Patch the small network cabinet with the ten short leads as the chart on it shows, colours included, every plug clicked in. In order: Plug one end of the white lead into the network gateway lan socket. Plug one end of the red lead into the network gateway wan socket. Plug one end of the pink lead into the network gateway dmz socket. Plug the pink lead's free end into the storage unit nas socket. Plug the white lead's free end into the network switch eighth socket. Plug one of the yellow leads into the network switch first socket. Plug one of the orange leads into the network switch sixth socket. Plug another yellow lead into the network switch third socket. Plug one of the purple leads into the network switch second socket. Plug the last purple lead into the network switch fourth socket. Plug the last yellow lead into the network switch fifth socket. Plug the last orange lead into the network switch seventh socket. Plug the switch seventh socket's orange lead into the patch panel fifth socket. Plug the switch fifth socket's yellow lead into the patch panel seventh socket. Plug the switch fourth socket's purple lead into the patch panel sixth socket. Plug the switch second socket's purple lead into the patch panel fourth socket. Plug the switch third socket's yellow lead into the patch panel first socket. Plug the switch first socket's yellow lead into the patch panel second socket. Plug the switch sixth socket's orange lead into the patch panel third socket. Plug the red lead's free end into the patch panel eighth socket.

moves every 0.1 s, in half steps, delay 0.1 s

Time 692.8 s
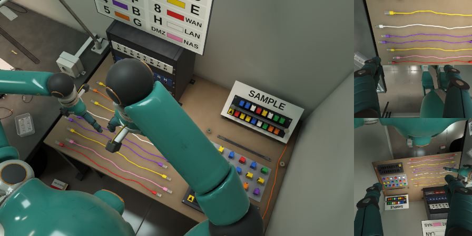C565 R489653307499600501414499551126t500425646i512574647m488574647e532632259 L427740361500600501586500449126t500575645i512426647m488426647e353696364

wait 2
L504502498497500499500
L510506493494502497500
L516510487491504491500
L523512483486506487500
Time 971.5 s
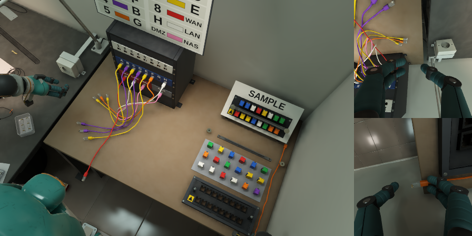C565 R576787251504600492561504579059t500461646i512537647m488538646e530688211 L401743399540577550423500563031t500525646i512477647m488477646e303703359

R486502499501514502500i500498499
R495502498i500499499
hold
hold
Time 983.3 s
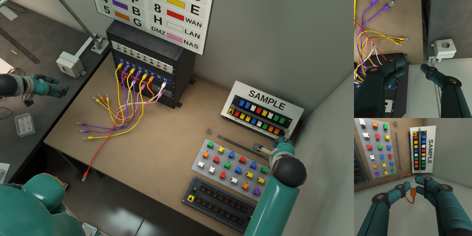C565 R588708319526582551537443573006t500488645i512511646m488512646e533681230 L401743399540577550423500563031t500525646i512477647m488477646e303703359

hold
hold
hold
hold
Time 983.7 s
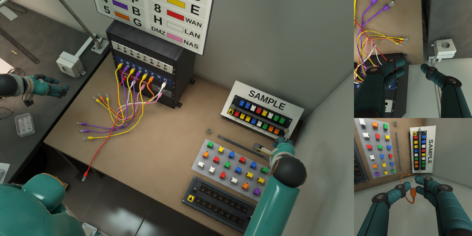C565 R588708319526582551537443573006t500488645i512511646m488512646e533681230 L401743399540577550423500563031t500525646i512477647m488477646e303703359

hold
hold
hold
hold
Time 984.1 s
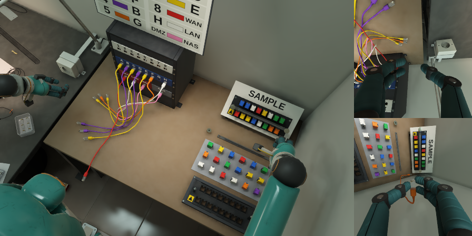C565 R588708319526582551537443573006t500488645i512511646m488512646e533681230 L401743399540577550423500563031t500525646i512477647m488477646e303703359

hold
hold
hold
hold
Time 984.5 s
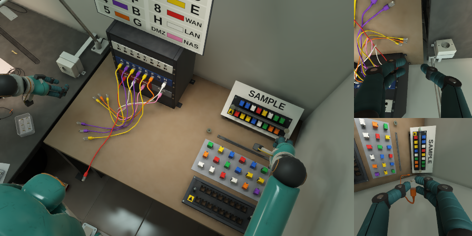C565 R588708319526582551537443573006t500488645i512511646m488512646e533681230 L401743399540577550423500563031t500525646i512477647m488477646e303703359

R514486522511500494500
R528470549524500490500
R534464561531500486500
R539460565534500482500
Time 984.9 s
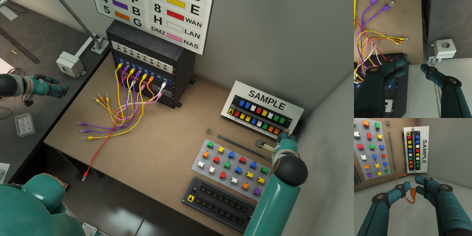C565 R592704326530574560534433566006t500488645i512511646m488512646e533683234 L401743399540577550423500563031t500525646i512477647m488477646e303703359

R541458564535500481500
R542456564534500482500
R544454558532500483500
R543448556532500483500
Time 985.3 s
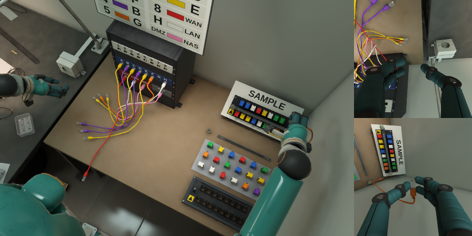C565 R600695339537555574525417549006t500488645i512511646m488512646e533686240 L401743399540577550423500563031t500525646i512477647m488477646e303703359

R542442550530502484500
R538436543528502485500
R529424530523500488500
R517416516518500491500
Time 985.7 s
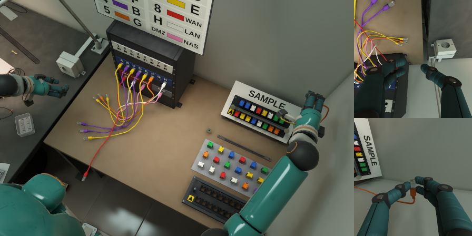C565 R609682350543533584515406529006t500488645i512511646m488512646e532687253 L401743399540577550423500563031t500525646i512477647m488477646e303703359

R503412505514500493500
R494412501512502493500
R486412496511502494500e498466492
R476416492508500494500
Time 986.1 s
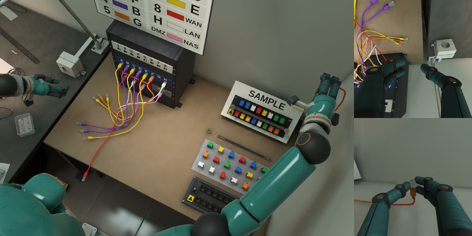C565 R611663352544520587510402518006t500488645i512511646m488512646e530680260 L401743399540577550423500563031t500525646i512477647m488477646e303703359

R455428492
R438444494502500499500
R425466494499500503500
R414486496495500503500
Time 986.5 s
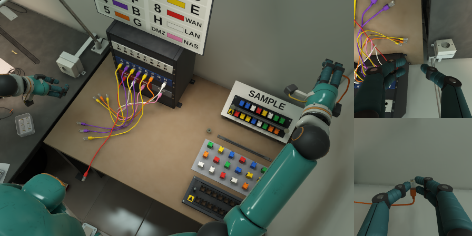C565 R600646350545516588507401514006t500488645i512511646m488512646e531675249 L401743399540577550423500563031t500525646i512477647m488477646e303703359

R409494498493500504500
R408494501493498504500
R410498505493498504500e499484471
R409502507491500505500
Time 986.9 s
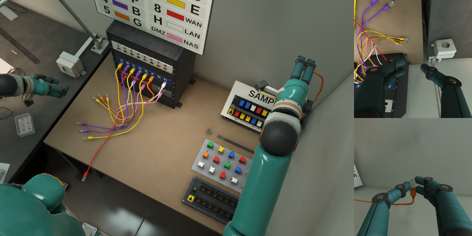C565 R580645350545521587509402519006t500488645i512511646m488512646e532673241 L401743399540577550423500563031t500525646i512477647m488477646e303703359

R408504510492500506500
R409504512492498506500
R412506513489498506500
R412506513488500504500
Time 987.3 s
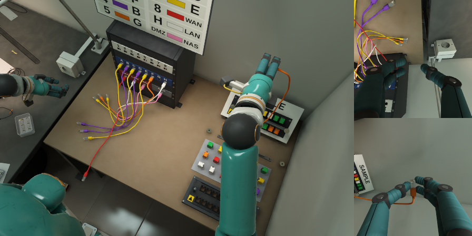C565 R562646352544527586513404524006t500488645i512511646m488512646e531672241 L401743399540577550423500563031t500525646i512477647m488477646e303703359

R410506513491500505500
R410506514491500505500
R411510515491500505500e491484534
R413516519491498505500
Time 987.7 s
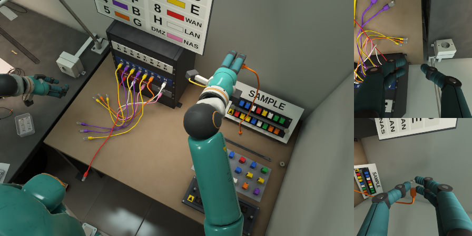C565 R540648355543536583516407532006t500488645i512511646m488512646e530669248 L401743399540577550423500563031t500525646i512477647m488477646e303703359

R416522524489498506500
R419528527489500506500
R419526527489500506500
R417526528489500506500
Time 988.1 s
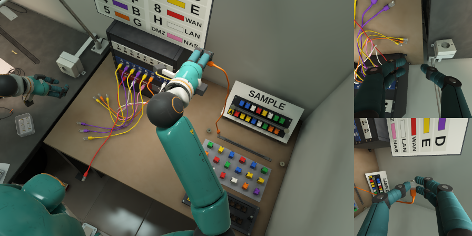C565 R522653361541543580520410539006t500488645i512511646m488512646e527667259 L401743399540577549423500563031t500525646i512477647m488477646e303703359

R417528528491500505500
R419528527491500505500e474488554
R426524523491500505500
R438520519493500504500
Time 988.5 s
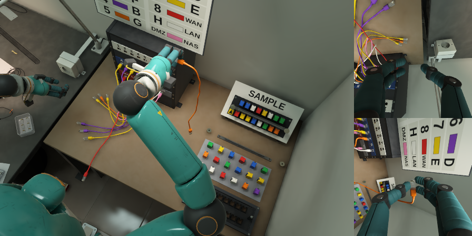C565 R504659367539550577523414545006t500488645i512511646m488512646e521665272 L401743399540577550423500563031t500525646i512477647m488477646e303703359

R465512511495500503500
R490504503
hold
R500500500500498500500
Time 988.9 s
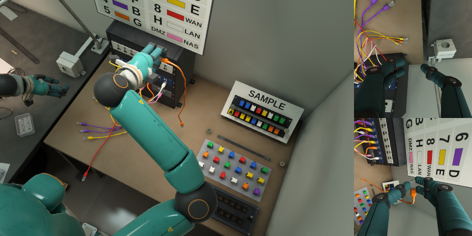C565 R498661369539553575525415547006t500488645i512511646m488512646e519664275 L401743399540577550423500563031t500525646i512477647m488477646e303703359

hold
R500500500
hold
hold
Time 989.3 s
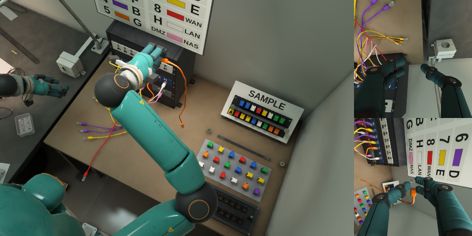C565 R498661369538553576524415548006t500488645i512511646m488512646e519665275 L401743399540577550423500563031t500525646i512477647m488477646e303703359

hold
hold
hold
hold
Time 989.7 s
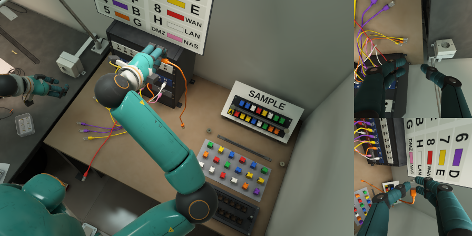C565 R498661369538553576524415548006t500488645i512511646m488512646e519665275 L401743399540577550423500563031t500525646i512477647m488477646e303703359

hold
hold
hold
hold
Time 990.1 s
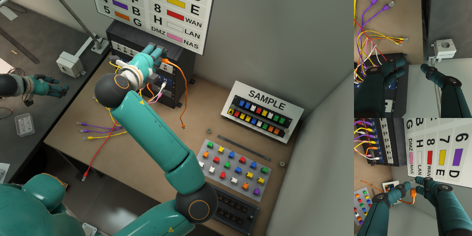C565 R498661369538553576524415548006t500488645i512511646m488512646e519665275 L401743399540577550423500563031t500525646i512477647m488477646e303703359

hold
hold
hold
hold
R480528504493500504500
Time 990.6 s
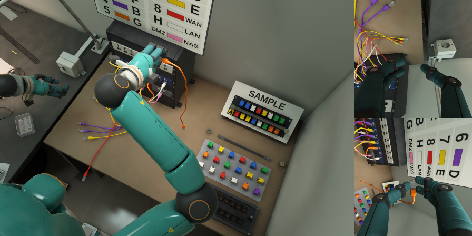C565 R498661369538553576524415548006t500488645i512511646m488512646e519665275 L401743399540577550423500563031t500525646i512477647m488477646e303703359

R459556508486500507500
R449572511480500508500t500512495m500488495
R449576511478502509500
R461584503475500513500
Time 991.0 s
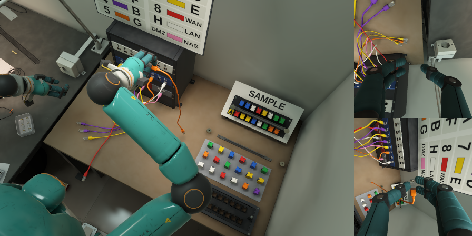C565 R489674370535564569529423557006t500488645i512511646m488512646e517667281 L401743399540577550423500563031t500525646i512477647m488477646e303703359

R476590492473500514500e497526515
R492594481473500514500
R503594476475500513500
R508594473473500514500
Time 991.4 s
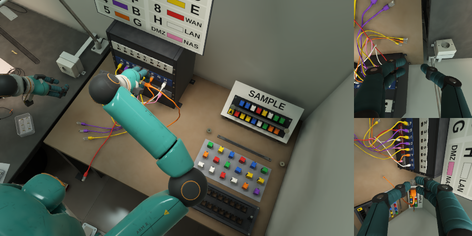C565 R485696367527580553537440571007t500488645i512511646m488512646e516675285 L401743399540577550423500563031t500525646i512477647m488477646e303703359

R508592469475500513500
R505588463476500510500
R504586455478500509500
R502586452479500511500
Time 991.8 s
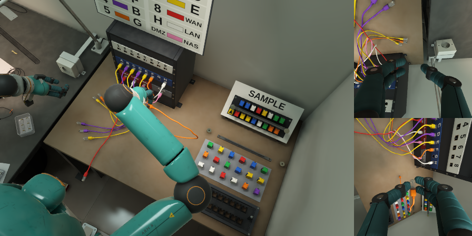C565 R486716359519591538541458581007t500488645i512511646m488512646e520685282 L401743399540577550423500563031t500525646i512477647m488477646e303703359

R500586453479500511500e516534476
R495584453479500511500
R491582453481500510500
R478586455482500509500
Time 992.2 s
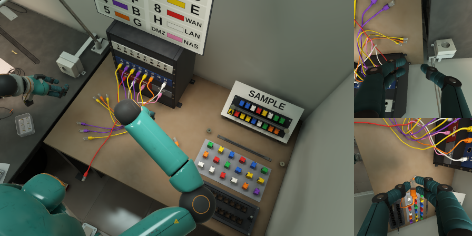C565 R485735348512597523544474586007t500488645i512511646m488512646e523693277 L401743399540577550423500563031t500525646i512477647m488477646e303703359

R469582458482500509500
R462578459482500509500
R461580460484500508500
R455580467486500507500
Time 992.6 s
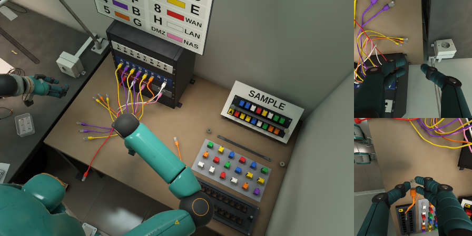C565 R477753339505599511545488588007t500488645i512511646m488512646e522703276 L401743399540577550423500563031t500525646i512477647m488477646e303703359

R450580474488500507500
R444578489489500506500
R441578499491500505500e468544533
R440576507493500504500
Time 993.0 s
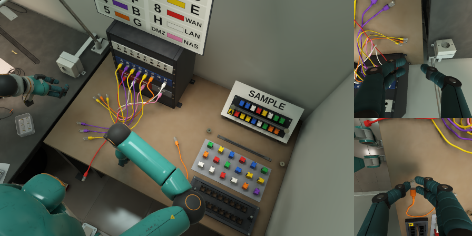C565 R465771335501600502546497589007t500488645i512511646m488512646e517713281 L401743399540577550423500563031t500525646i512477647m488477646e303703359

R442572510495500503500
R452558512
R464544512
R474532511
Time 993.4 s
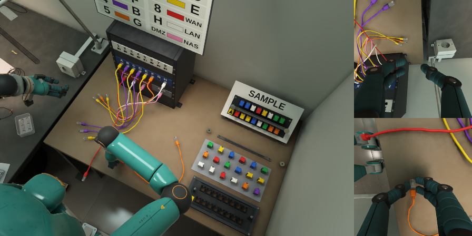C565 R455783337500600500546500589007t500488645i512511646m488512646e510720286 L401743399540577550423500563031t500525646i512477647m488477646e303703359

R481522510
R489512506
hold
hold
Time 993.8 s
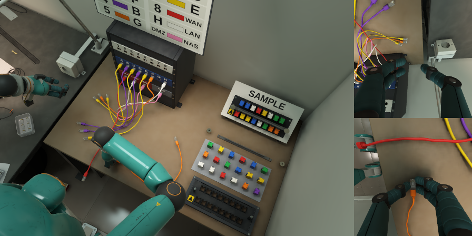C565 R452788339500600500546500589007t500488645i512511646m488512646e506724289 L401743399540577550423500563031t500525646i512477647m488477646e303703359

hold
hold
hold
hold
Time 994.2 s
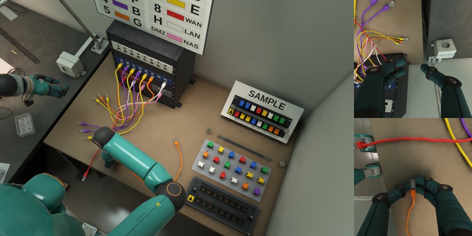C565 R452787339500600500546500589007t500488645i512511646m488512646e506724288 L401743399540577550423500563031t500525646i512477647m488477646e303703359

hold
hold
hold
hold
